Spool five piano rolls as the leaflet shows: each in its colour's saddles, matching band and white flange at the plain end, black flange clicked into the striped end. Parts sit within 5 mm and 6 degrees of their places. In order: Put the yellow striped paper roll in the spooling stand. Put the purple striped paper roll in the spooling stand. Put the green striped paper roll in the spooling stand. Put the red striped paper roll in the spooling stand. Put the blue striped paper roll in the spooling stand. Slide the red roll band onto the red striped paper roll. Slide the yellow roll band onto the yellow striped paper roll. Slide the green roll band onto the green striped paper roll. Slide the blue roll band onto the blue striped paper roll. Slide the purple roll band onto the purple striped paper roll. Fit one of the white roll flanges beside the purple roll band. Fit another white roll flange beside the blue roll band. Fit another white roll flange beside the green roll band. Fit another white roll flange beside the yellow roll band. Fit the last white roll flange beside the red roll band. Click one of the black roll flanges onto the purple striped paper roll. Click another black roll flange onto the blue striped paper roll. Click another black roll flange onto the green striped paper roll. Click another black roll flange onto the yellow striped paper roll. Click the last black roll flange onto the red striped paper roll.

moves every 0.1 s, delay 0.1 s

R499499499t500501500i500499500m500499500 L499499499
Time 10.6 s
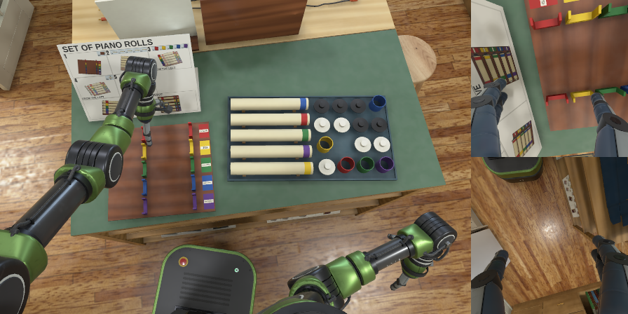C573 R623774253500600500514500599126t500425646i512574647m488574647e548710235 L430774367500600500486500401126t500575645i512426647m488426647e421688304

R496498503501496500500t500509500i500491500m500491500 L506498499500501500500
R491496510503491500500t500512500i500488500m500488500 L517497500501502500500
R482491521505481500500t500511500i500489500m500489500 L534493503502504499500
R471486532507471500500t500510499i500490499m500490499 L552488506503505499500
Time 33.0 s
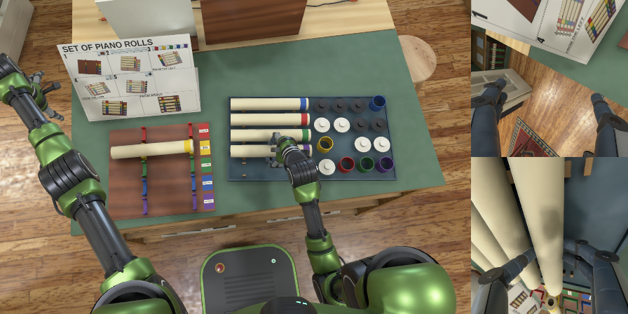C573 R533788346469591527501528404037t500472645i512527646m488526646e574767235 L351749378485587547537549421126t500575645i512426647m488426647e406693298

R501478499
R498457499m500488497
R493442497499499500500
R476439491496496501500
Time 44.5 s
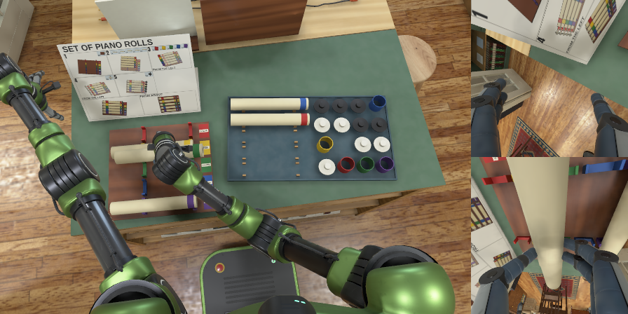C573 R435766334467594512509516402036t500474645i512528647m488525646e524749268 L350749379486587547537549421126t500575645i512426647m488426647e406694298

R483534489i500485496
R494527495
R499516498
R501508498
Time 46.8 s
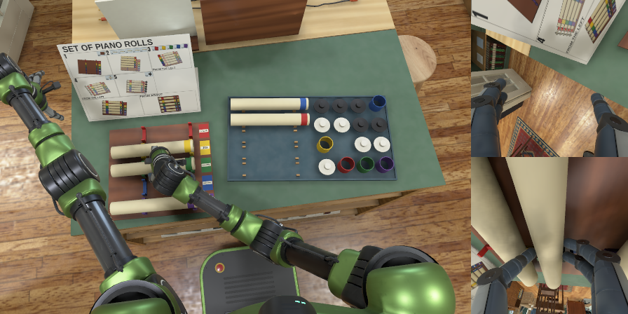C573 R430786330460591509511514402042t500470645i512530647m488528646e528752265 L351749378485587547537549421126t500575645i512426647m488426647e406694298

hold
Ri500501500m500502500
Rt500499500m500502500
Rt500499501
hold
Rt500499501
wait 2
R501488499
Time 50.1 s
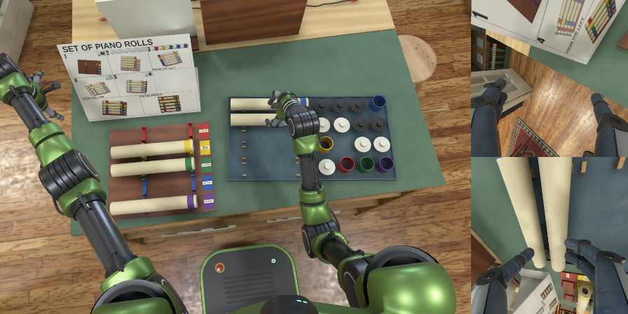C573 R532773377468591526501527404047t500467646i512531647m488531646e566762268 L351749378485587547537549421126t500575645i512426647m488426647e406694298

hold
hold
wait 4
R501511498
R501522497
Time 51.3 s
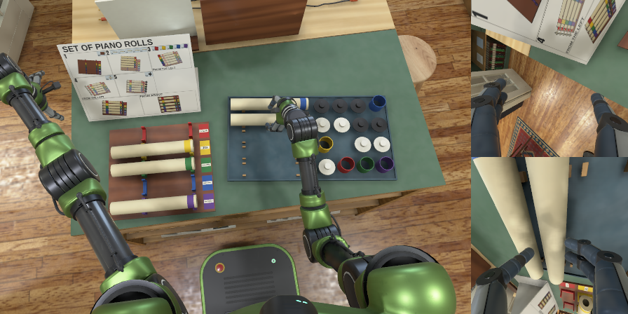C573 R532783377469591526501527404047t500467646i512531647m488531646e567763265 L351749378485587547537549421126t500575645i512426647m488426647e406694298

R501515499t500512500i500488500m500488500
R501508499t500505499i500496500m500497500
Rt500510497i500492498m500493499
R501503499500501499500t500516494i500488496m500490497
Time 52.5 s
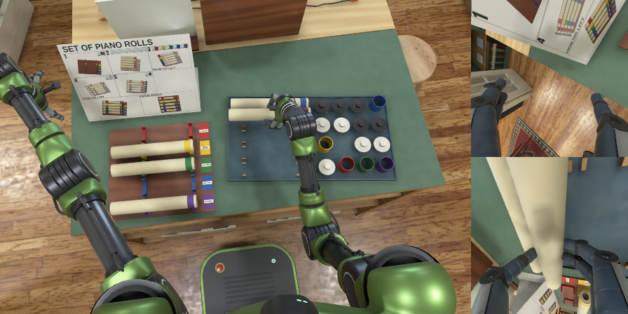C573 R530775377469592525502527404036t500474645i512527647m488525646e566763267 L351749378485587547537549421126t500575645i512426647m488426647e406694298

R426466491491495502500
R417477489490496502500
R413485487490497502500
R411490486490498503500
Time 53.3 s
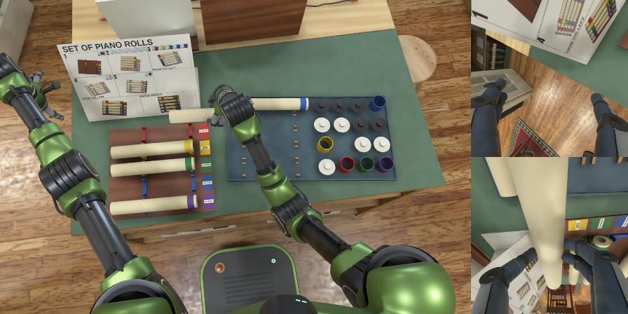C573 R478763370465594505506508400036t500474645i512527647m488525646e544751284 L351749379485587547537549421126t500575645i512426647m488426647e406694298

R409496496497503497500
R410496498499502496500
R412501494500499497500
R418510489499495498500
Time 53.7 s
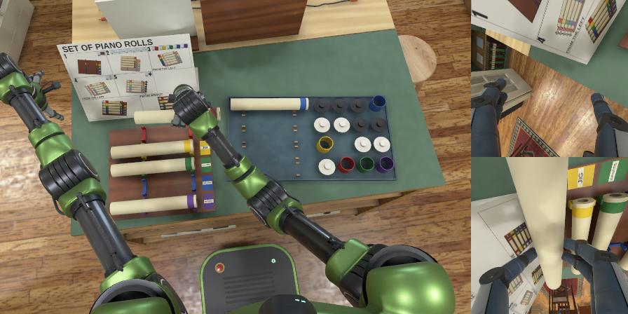C573 R449763369468595502503503400036t500474645i512527647m488525646e526738290 L350749379485587547537549421126t500575645i512426647m488426647e406694298

R436523485498494499500
R457532484497495501500
R478534488498497501500
R491529493
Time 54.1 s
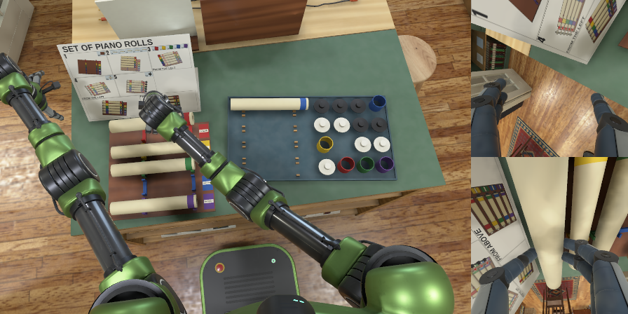C573 R428770365470595498509500400036t500474645i512527647m488525646e513724292 L350749379486587547537549421126t500575645i512426647m488426647e406694298

R498519497500499501500
hold
Ri500484495m500488497
hold
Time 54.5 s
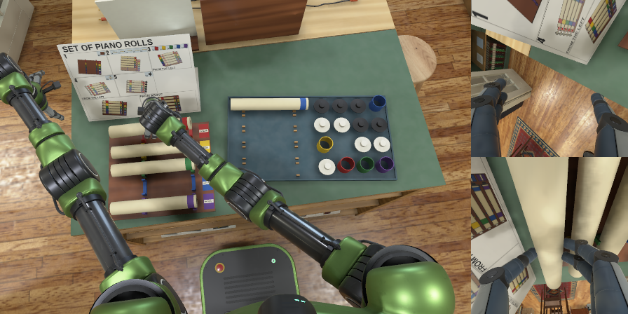C573 R426777364469595497510500400036t500474645i512527647m488525646e511723292 L351749379485587547537549421126t500575645i512426647m488426647e406694298

hold
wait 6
R502497498
hold
hold
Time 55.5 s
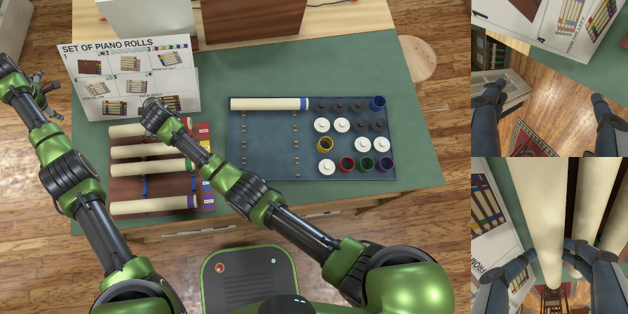C573 R427777364469595497510500400036t500474645i512527647m488525646e512723292 L350749379486587547537549421126t500575645i512426647m488426647e406694298

hold
R503504498500500504500
R503510497500499508500
R503517497500499508500
R502519497500499506500
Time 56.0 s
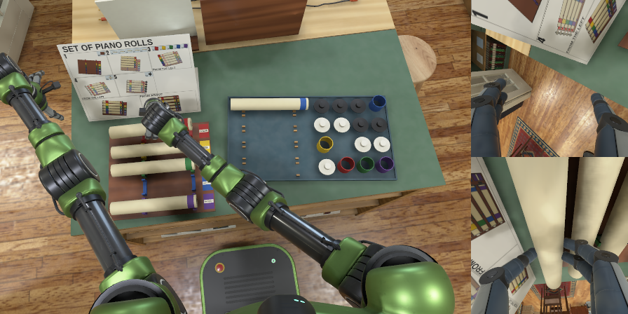C573 R427778364466594497510500401036t500474645i512527647m488525646e513725291 L350749379486587547537549421126t500575645i512426647m488426647e406694298

R502517498500500504500
R502515498t500512497i500488497m500491498
Rt500504499i500496499m500497499
Rt500499500i500501500m500501500
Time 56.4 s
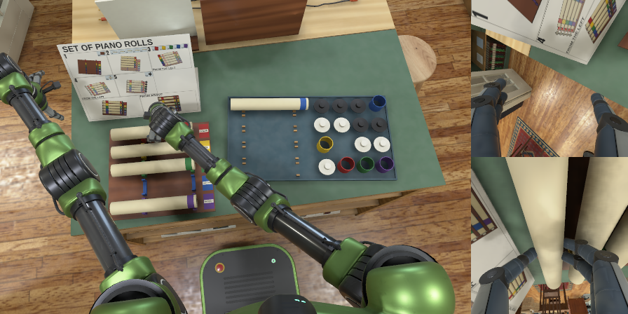C573 R427784364461592496511500401036t500474645i512527647m488525646e515728290 L351749379486587547537549421126t500575645i512426647m488426647e406694298

Rt500498500i500502500m500502500
R502500498t500497500i500504500m500504500
Rt500496500i500505500m500505500
hold
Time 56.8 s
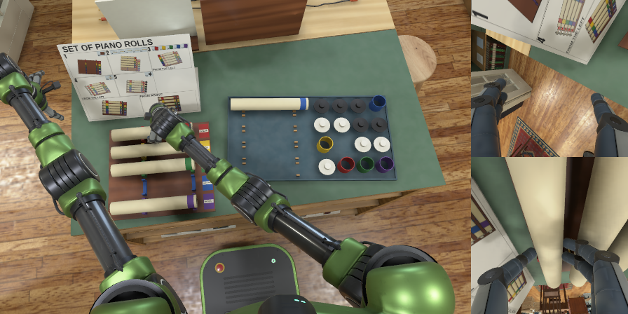C573 R427785364461592496510500401040t500471645i512528647m488527646e515728290 L350749379485587547537549421126t500575645i512426647m488426647e406694298

Rt500498500i500506500m500502500
Ri500506500
Ri500507500
Ri500508500
hold
Ri500509501
Ri500509501
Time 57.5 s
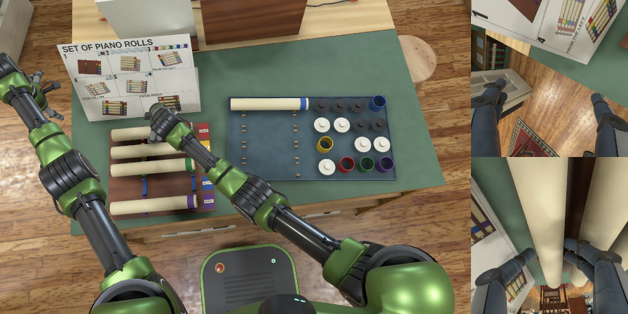C573 R427785364461592496511500401045t500468645i512530646m488530646e515728290 L350749379486587547537549421126t500575645i512426647m488426647e406694298

Ri500510501
hold
Ri500510500
R501498497
R501489496i500510500
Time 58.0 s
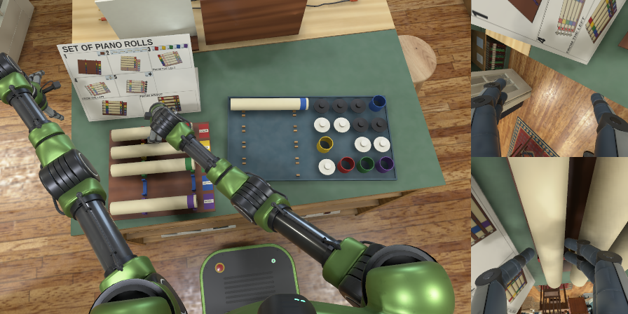C573 R427785364461592496511500401046t500468645i512531647m488530646e515728290 L350749379486587547537549421126t500575645i512426647m488426647e406694298

R502477496t500501500i500509501m500499500
R506460498500500499500
R514448504499501499500i500497500
R533455514498502497500i500493499m500501500
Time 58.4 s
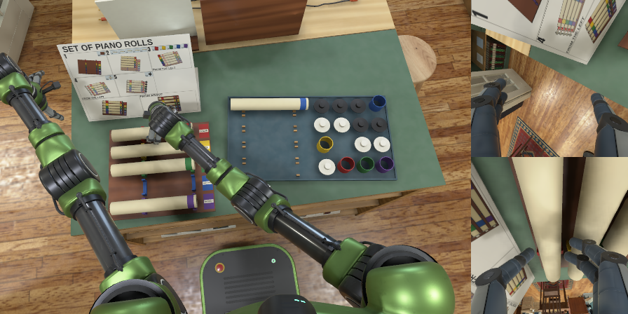C573 R427780363461592496511500401049t500469645i512539647m488530646e516729290 L350749378486587547537549421126t500575645i512426647m488426647e406694298

R554470523496503496500t500499500i500492499
R570486528495504496500m500501501
R578494529495504496500
R581499526496504497500
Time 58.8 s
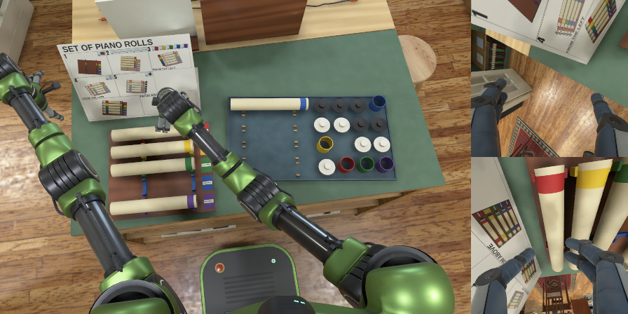C573 R440768370464593494507497400046t500468645i512532646m488531646e521731293 L350749379486587547537549421126t500575645i512426647m488426647e406694298

R583501523496504498500
R584503520497504500500
R584503518
R585505517499502500500
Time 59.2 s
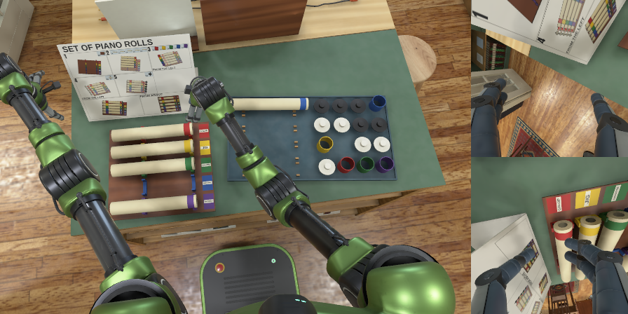C573 R466769378466594492503493400046t500468645i512531646m488531647e534738296 L351749379486587547537549421126t500575645i512426647m488426647e406694298

R585505517500501499500
R585506517500500498500
R584506518501500497500
R583506518
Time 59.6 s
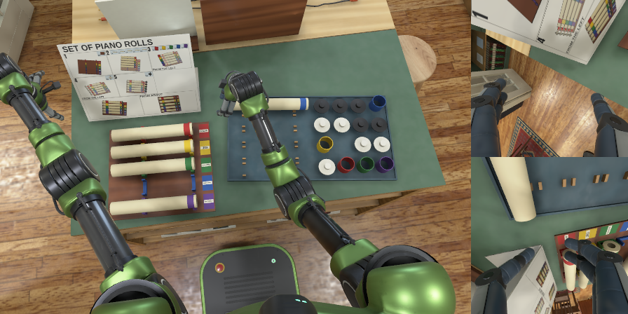C573 R493770384466594492501492400046t500468645i512531646m488531647e547744295 L351749379486587547537549421126t500575645i512426647m488426647e406694298

R581505518501500498500
R575504516500500498500
R565503514
R550502510500500499500
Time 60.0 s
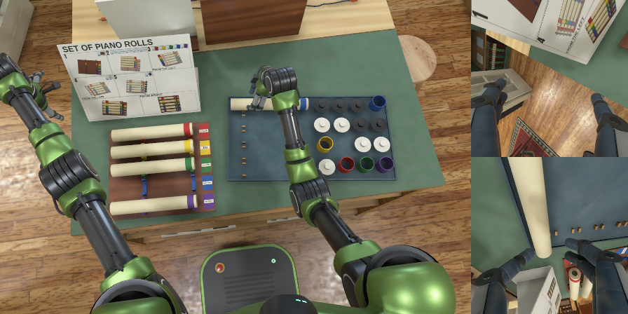C573 R518772390468595493501493400046t500468645i512531646m488531647e557746297 L351749379486587547537549421126t500575645i512426647m488426647e406694298

R536501507
R521500504
hold
hold
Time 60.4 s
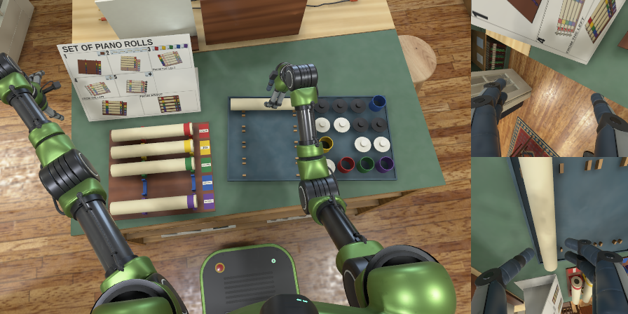C573 R532773393469595493501493400046t500468645i512531646m488531647e563746298 L351749379485587547537549421126t500575645i512426647m488426647e406694297

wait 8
R501500499
hold
hold
R500511499501500500500
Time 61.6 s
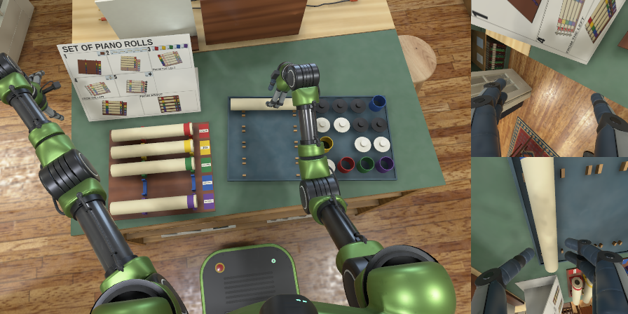C573 R532773393469595493501493400046t500468645i512531646m488531647e563746298 L351749379485587547537549421126t500575645i512426647m488426647e406694298

R500523500
R500533500
R501536499
R501532499
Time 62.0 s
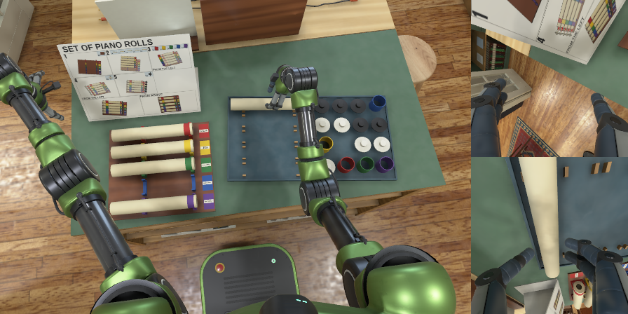C573 R532779393469595493501493400046t500468645i512531646m488531647e563747297 L351749378485587547537549421126t500575645i512426647m488426647e406694297

R501525499t500503501i500496501m500495500
R501515499t500511501i500488501m500488500
Rt500511500i500488500m500489500
Rt500503499i500498499m500498499
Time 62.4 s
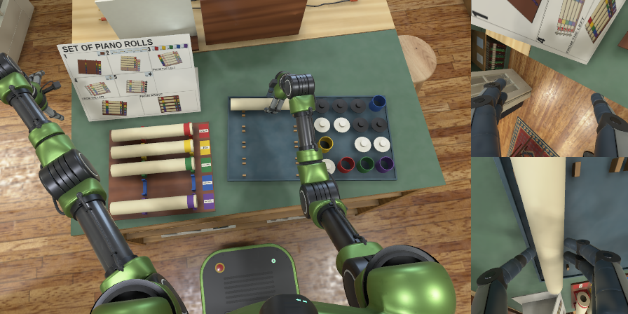C573 R532788394469595494501493400039t500471646i512528648m488527647e563748295 L351749378485587547537549421126t500575645i512426647m488426647e406694298

Rt500509496i500494497m500493497
Rt500515494i500489496m500489496
R501500499t500516494i500488496m500488496
R501490499t500517495i500486496m500485496
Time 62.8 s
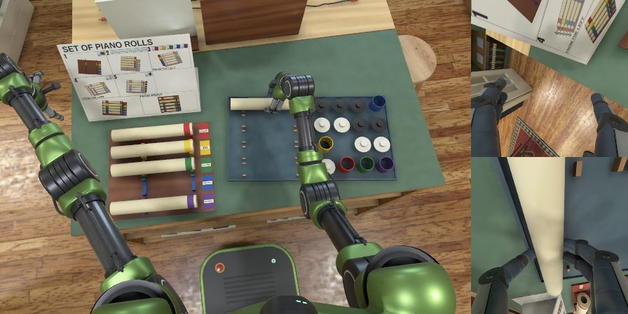C573 R532788394469595494501494400038t500472645i512528647m488527647e563748295 L351749378485587547537549421126t500575645i512426647m488426647e406694298

R501477498
R497455498
R491440496499500501500
R472440489497500503500
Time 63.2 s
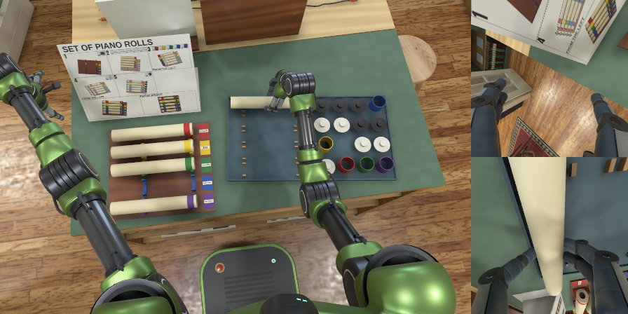C573 R532783393469595494501493400037t500473645i512527646m488526646e563748296 L351749379485587547537549421126t500575645i512426647m488426647e406694298

R452450480494500505500
R435464472493500505500
R427473467494499504500
R424481463496499502500
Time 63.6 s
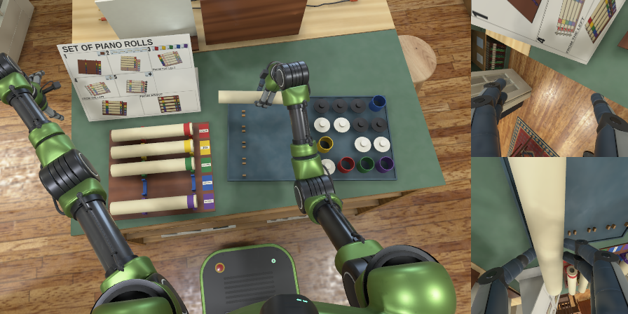C573 R516765387465593489501488401037t500473645i512527646m488526646e555744298 L351749379485587547537549421126t500575645i512426647m488426647e406694297

R424485459
R424488456500499499500
R425490453501499498500
R427492450502498498500
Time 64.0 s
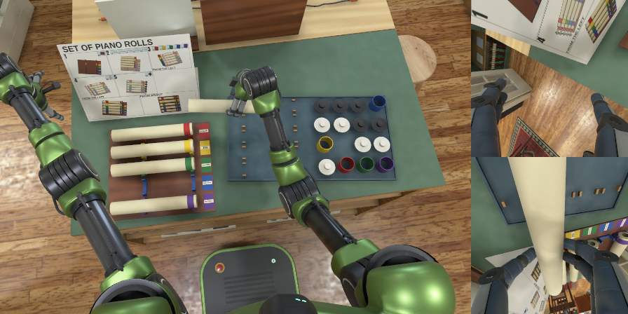C573 R495761377465593486502486401037t500473645i512527646m488526646e547745295 L350749379485587547537549421126t500575645i512426647m488426647e406694297

R429494447503498498500
R431495445504498499500
R433497442504499499500
R435499439504498500500
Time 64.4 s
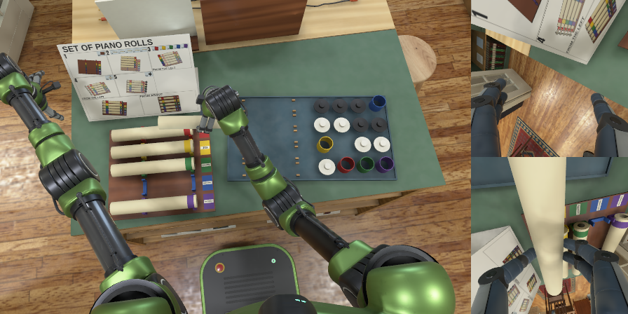C573 R468759359467594489504490401037t500473645i512527646m488526646e534746285 L350749379486587547537549421126t500575645i512426647m488426647e406694298

R438503437503498500500
R441507435502498500500
R444511433501497500500
R449515431501497500500
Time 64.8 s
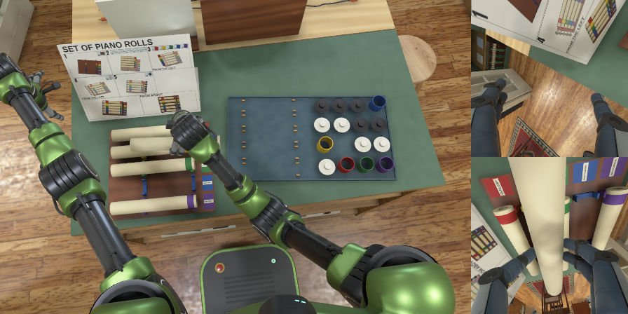C573 R451760341468594491505493400037t500473645i512527646m488526646e528746278 L350749379486587547537549421126t500575645i512426647m488426647e406694298

R455519433500496499500
R465526444
R476532458
R487532474500498500500
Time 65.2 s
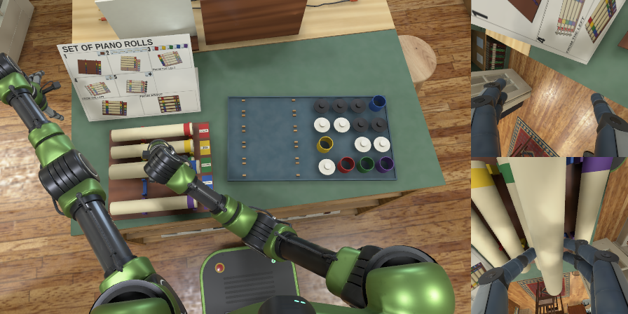C573 R435767321469595491509493401037t500473645i512527646m488526646e522747268 L350749378486587547537549421126t500575645i512426647m488426647e406694298

R495527487500499500500
R499517495
hold
hold
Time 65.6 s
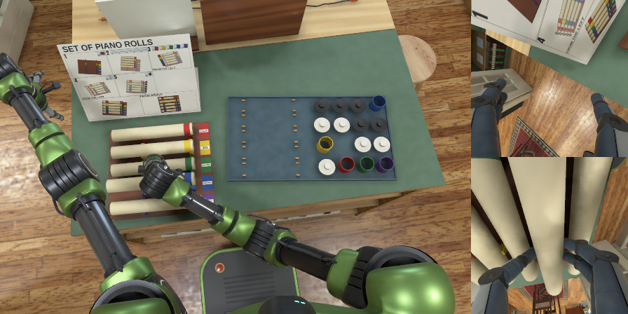C573 R432776315470595490510493401037t500473645i512527646m488526646e523749265 L351749379485587547537549421126t500575645i512426647m488426647e406694298

hold
hold
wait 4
R502506498
R502513498501500501500
